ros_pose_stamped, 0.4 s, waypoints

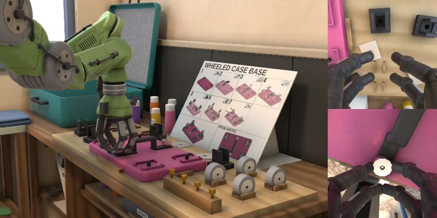R 370 21 64, 0 0 -100, 41 -91 0, 19, tips 18 -17 145, 18 18 145, -18 5 141, -18 -5 141. L 490 291 135, 0 0 -100, -1 100 0, 24, tips 19 20 146, 18 -20 147, -18 -20 147, -18 20 147. Base. Camera -167 -1060 404, 53 83 -19, 84 -54 0
right_pose: {position: {x: 0.3701, y: 0.0214, z: 0.0644}, orientation: {x: 0.978, y: 0.208, z: -0.001, w: 0.002}}
right_gripper: {position: 0.0190}
right_thumb: {thumb_x: 0.0185, thumb_y: -0.0170, thumb_z: 0.1453}
right_index: {index_x: 0.0184, index_y: 0.0181, index_z: 0.1454}
right_middle: {middle_x: -0.0184, middle_y: 0.0048, middle_z: 0.1406}
right_ring: {ring_x: -0.0184, ring_y: -0.0046, ring_z: 0.1406}
left_pose: {position: {x: 0.4905, y: 0.2906, z: 0.1348}, orientation: {x: 0.004, y: -1.000, z: 0.001, w: 0.000}}
left_gripper: {position: 0.0243}
left_thumb: {thumb_x: 0.0185, thumb_y: 0.0200, thumb_z: 0.1464}
left_index: {index_x: 0.0184, index_y: -0.0203, index_z: 0.1467}
left_middle: {middle_x: -0.0184, middle_y: -0.0197, middle_z: 0.1466}
left_ring: {ring_x: -0.0184, ring_y: 0.0201, ring_z: 0.1465}
base: {forward: 0.0000, left: 0.0000, turn_left: 0.000}

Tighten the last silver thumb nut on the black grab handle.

right_pose: {position: {x: 0.3697, y: 0.0244, z: 0.0650}, orientation: {x: 0.994, y: 0.109, z: 0.000, w: -0.001}}
right_gripper: {position: 0.0040}
right_thumb: {thumb_x: 0.0190, thumb_y: 0.0155, thumb_z: 0.1266}
right_index: {index_x: 0.0184, index_y: -0.0260, index_z: 0.1174}
right_middle: {middle_x: -0.0184, middle_y: -0.0264, middle_z: 0.1194}
right_ring: {ring_x: -0.0184, ring_y: 0.0251, ring_z: 0.1202}
left_pose: {position: {x: 0.4903, y: 0.2905, z: 0.1349}, orientation: {x: 0.004, y: -1.000, z: 0.001, w: 0.000}}
left_gripper: {position: 0.0245}
left_thumb: {thumb_x: 0.0185, thumb_y: 0.0207, thumb_z: 0.1466}
left_index: {index_x: 0.0184, index_y: -0.0209, index_z: 0.1468}
left_middle: {middle_x: -0.0184, middle_y: -0.0196, middle_z: 0.1467}
left_ring: {ring_x: -0.0184, ring_y: 0.0199, ring_z: 0.1466}
base: {forward: 0.0001, left: -0.0001, turn_left: 0.000}
